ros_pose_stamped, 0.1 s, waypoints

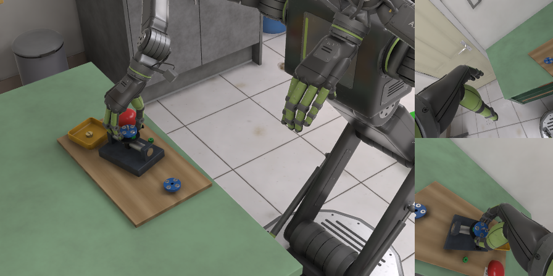R 498 -280 922, 0 0 -100, 100 -9 0, 38, tips 16 19 125, 23 72 126, 6 71 125, -10 43 56, -22 42 51. L 378 189 1184, 0 0 -100, -100 0 0, 96, tips 15 12 123, 21 -106 124, 4 -106 125, -13 -107 122, -28 -104 102. Base. Camera 1082 762 1847, -48 -60 -63, -76 65 -3
right_pose: {position: {x: 0.4980, y: -0.2800, z: 0.9224}, orientation: {x: 0.737, y: 0.675, z: 0.002, w: 0.001}}
right_gripper: {position: 0.0376}
right_thumb: {thumb_x: 0.0160, thumb_y: 0.0193, thumb_z: 0.1249}
right_index: {index_x: 0.0234, index_y: 0.0724, index_z: 0.1260}
right_middle: {middle_x: 0.0056, middle_y: 0.0714, middle_z: 0.1253}
right_ring: {ring_x: -0.0099, ring_y: 0.0434, ring_z: 0.0557}
right_little: {little_x: -0.0218, little_y: 0.0419, little_z: 0.0508}
left_pose: {position: {x: 0.3782, y: 0.1886, z: 1.1841}, orientation: {x: -0.707, y: 0.707, z: -0.001, w: 0.000}}
left_gripper: {position: 0.0960}
left_thumb: {thumb_x: 0.0150, thumb_y: 0.0120, thumb_z: 0.1231}
left_index: {index_x: 0.0211, index_y: -0.1057, index_z: 0.1242}
left_middle: {middle_x: 0.0040, middle_y: -0.1062, middle_z: 0.1253}
left_ring: {ring_x: -0.0125, ring_y: -0.1069, ring_z: 0.1215}
left_little: {little_x: -0.0281, little_y: -0.1044, little_z: 0.1022}
base: {forward: 0.0000, left: 0.0000, turn_left: 0.000}

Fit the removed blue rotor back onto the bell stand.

right_pose: {position: {x: 0.4976, y: -0.2807, z: 0.9292}, orientation: {x: 0.738, y: 0.675, z: 0.000, w: 0.002}}
right_gripper: {position: 0.0477}
right_thumb: {thumb_x: 0.0160, thumb_y: 0.0132, thumb_z: 0.1249}
right_index: {index_x: 0.0234, index_y: 0.0794, index_z: 0.1259}
right_middle: {middle_x: 0.0056, middle_y: 0.0784, middle_z: 0.1253}
right_ring: {ring_x: -0.0100, ring_y: 0.0426, ring_z: 0.0576}
right_little: {little_x: -0.0216, little_y: 0.0409, little_z: 0.0528}
left_pose: {position: {x: 0.3778, y: 0.1884, z: 1.1842}, orientation: {x: -0.707, y: 0.707, z: 0.000, w: 0.000}}
base: {forward: -0.0008, left: 0.0004, turn_left: 0.000}
